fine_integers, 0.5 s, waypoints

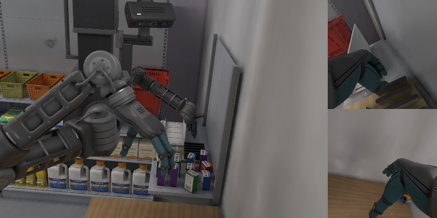R 174 -491 564, 1 0 -100, 87 -49 1, 96, tips 15 -12 123, 21 106 124, 4 106 125, -13 107 122. L 476 525 116, 20 -2 -98, -9 -100 0, 14, tips 15 -32 124, 24 -62 125, 6 -62 125, -10 -41 66. Base. Camera 152 -1132 953, 8 92 -38, 100 -6 7
17414,-49072,56413,27100,15755,71,9600,1494,-1203,12306,2111,10565,12424,395,10633,12532,-1255,10668,12163,47601,52469,11578,31101,-1445,3118,1438,1476,-3240,12408,2384,-6188,12501,583,-6168,12474,-1008,-4050,6639,0,0,0

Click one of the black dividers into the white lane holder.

17414,-49066,56411,27102,15755,81,9600,1492,-1200,12307,2113,10562,12425,393,10631,12533,-1256,10666,12164,47656,52923,6069,31087,-1592,3167,1425,1473,-3219,12412,2384,-6205,12506,582,-6184,12481,-1007,-4050,6648,-11,-5,-1
